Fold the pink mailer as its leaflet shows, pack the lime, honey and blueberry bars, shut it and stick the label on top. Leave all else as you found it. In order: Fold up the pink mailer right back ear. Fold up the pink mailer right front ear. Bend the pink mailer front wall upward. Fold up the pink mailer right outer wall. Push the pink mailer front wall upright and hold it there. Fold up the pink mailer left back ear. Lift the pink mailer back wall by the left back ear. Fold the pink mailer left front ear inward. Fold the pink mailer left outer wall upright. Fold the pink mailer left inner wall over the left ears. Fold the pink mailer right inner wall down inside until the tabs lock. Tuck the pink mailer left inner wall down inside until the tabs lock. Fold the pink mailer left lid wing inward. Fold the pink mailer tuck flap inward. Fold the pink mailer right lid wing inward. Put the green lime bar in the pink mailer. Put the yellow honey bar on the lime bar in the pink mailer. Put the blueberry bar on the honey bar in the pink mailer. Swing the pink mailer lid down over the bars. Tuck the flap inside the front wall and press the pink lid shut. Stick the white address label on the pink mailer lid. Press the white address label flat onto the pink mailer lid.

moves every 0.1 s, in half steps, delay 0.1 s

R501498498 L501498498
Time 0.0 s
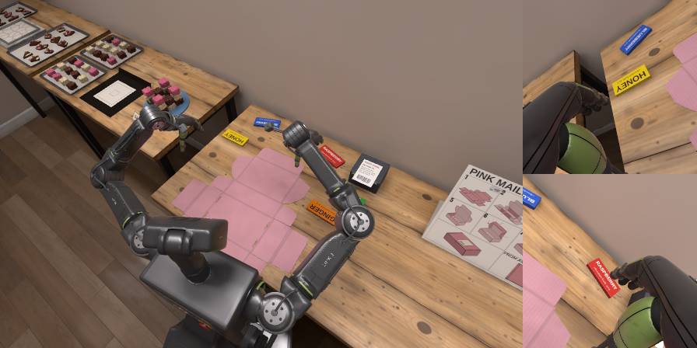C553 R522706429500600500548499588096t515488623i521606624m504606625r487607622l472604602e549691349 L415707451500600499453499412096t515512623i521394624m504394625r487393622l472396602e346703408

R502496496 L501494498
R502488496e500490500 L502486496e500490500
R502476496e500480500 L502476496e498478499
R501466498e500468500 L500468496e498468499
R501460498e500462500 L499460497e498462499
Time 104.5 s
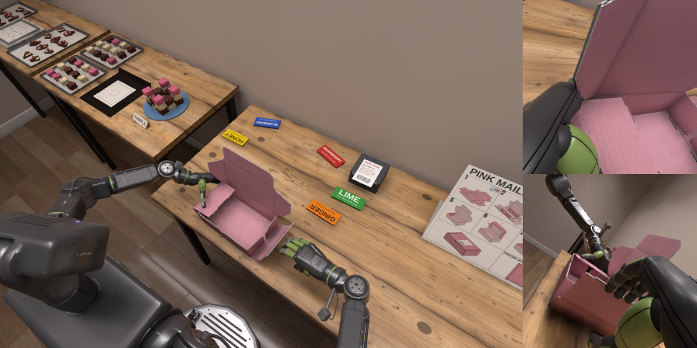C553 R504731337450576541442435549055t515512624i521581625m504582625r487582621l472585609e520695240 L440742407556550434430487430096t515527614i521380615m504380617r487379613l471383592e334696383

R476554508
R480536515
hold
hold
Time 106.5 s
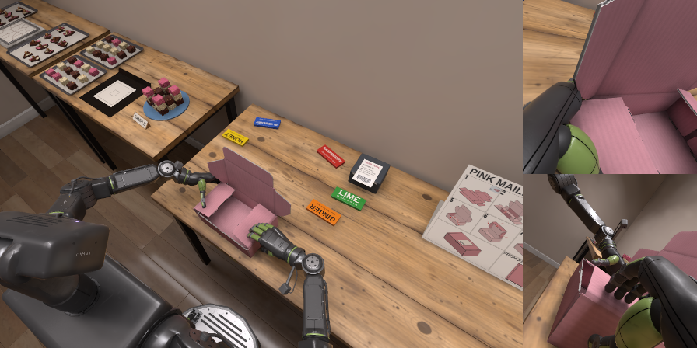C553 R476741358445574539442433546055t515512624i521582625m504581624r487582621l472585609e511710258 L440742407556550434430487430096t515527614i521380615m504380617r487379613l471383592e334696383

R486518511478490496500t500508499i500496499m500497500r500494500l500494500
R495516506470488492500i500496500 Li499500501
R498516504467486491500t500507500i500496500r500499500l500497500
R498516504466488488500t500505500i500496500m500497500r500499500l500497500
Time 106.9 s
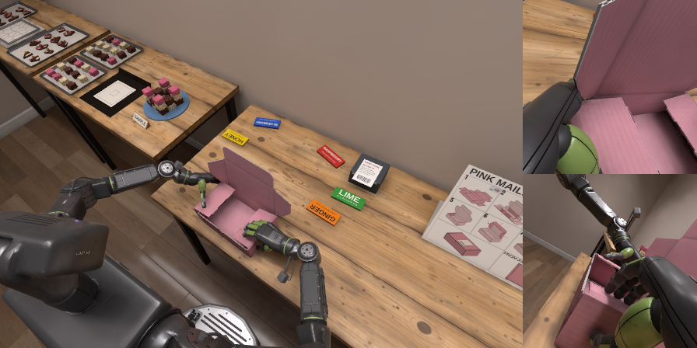C553 R473744360444579525438440550050t515515624i521580625m504581625r488579621l472580609e512709267 L440742407556550434430487430096t515527614i521380615m504380617r487379613l471383592e334696383

R498514504466490488500t500504500m500497500l500497500e515472552 Lt488495501
R498514504465490490500t500504500i500496500m500496500r500499500l500497500
R500514504465490490500t500504500m500496500r500499500l500497500 Li500501500
R499512502465492490500t500504500i500497500r500498500l500497500 Lt488495502
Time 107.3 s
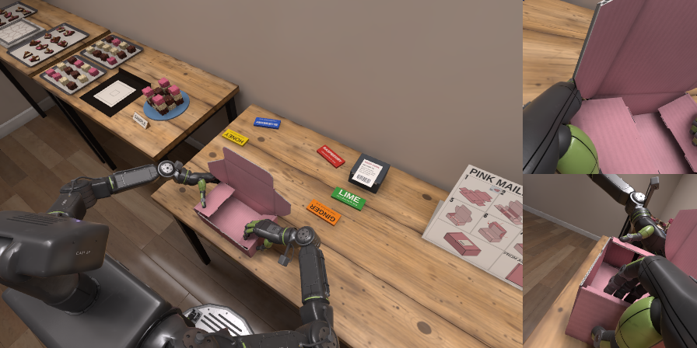C553 R473748360450587496428462558040t515521624i521575625m504578625r488578621l472576609e515704278 L440742407556550434430487430096t515527614i520380616m504380617r487379613l471383592e334695383

R500508500471494491500t500505499i500496500m500496500r500499500l500499500 Lt489495502
R500504496478496494500t500506499i500495500m500496500l500499500 Li501501500
R499502493482498496500t500507499i500495500m500495500r500499500l500498500
R497504492482498496500t500507499i500495499m500495500
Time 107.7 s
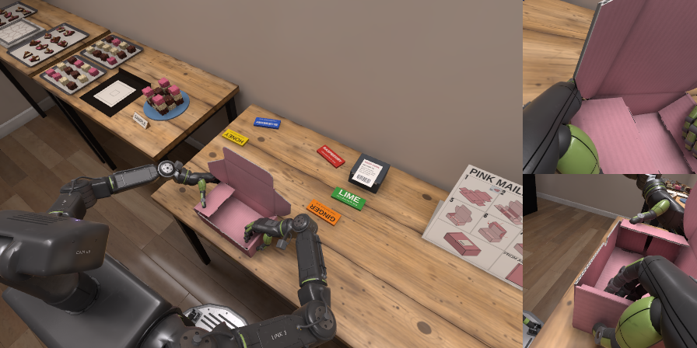C553 R474750360457586475424479561032t515525624i521572625m504574625r488577621l472574609e515700287 L440742407556550434430487430096t516527614i521381616m504380617r487379613l471383592e334695383

R498512495t501509498i500494498m500494499l500499500
R499520497t501509498i500494499m500495499r500498500l500499500 Li500499500
R499518497t500510498i500494499m500496499
R497514496498500499500t499511498
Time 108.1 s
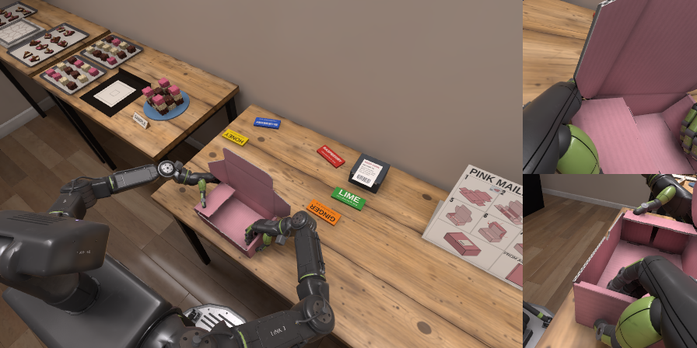C553 R474751359458585467423486562024t516529623i521567624m504570625r488576621l472573609e514700290 L440742407556550434430487430096t516527614i521381615m504380617r487379613l471383592e334695383

Rt498512497i500495499m500497500r500498500l500499500
R497512496t498513496i500493498m500496499
Rt498514495r500498500
Rt498515495i499492498m500495499r500498500l500499500
R497514496t498516495r500498500
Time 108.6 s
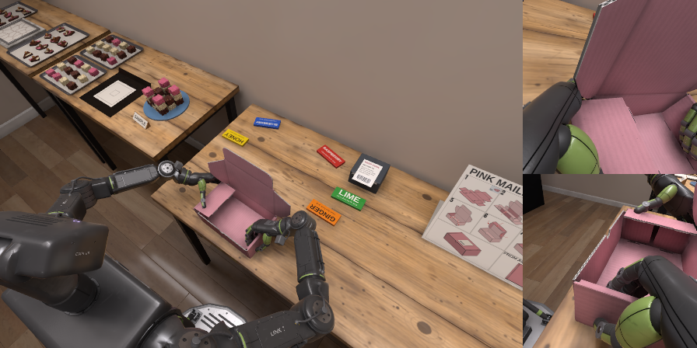C553 R474752359460586468422487561021t517531623i521566624m504568624r488573621l472571609e514700290 L440742407556550434430487430096t515527614i521380615m504380617r487379613l471383592e334696383

R497522496t498517495i499491498r500498500l500499500 Li500501500
R497528496t500519494r500497500l501498500
R497530496 Lt488495501
Rt500521493i500490497m500494498r500497500
hold
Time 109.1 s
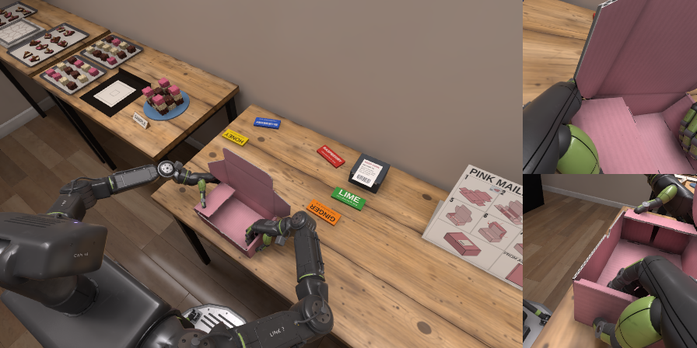C553 R474752359460586469422486561021t518531623i521566624m504567625r488570621l473569609e513700290 L440741406556550434430487430096t515526615i521381615m504380617r487379613l471383592e334696383

R498528495t500523492i499488497r500497499l500499500
R499528493 Lt489496501
Rt500525490i499487496m500493498r500497499l500499500
R499528493
R501526494t500526490i499486496l500498500 Lt490497502
R499522493486504493500t500527489m500492498
R498516495479504483500t500528488i499485495r500497499 Lt491497501i500500501
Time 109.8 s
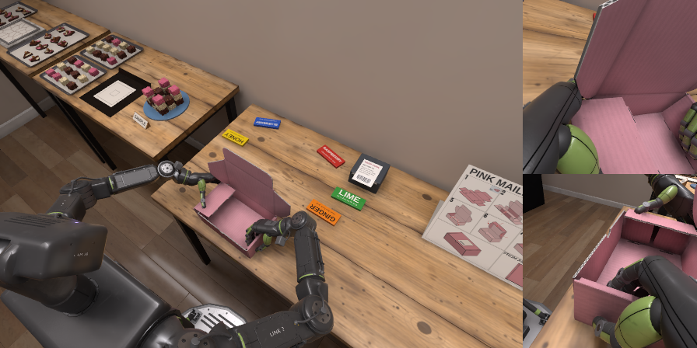C553 R474752359461586468422487561020t519531623i522566625m504568625r488569621l472568609e513700290 L440741406556550434430487430096t515526615i521380615m504380617r487379613l471383592e334696383

R498510495476502480500
R498506495476502480500t501530487i499484495m500491497l500498500 Lt489496500
R499506493485502486500t503532485 Lt489496501
Rt504534484l500497500
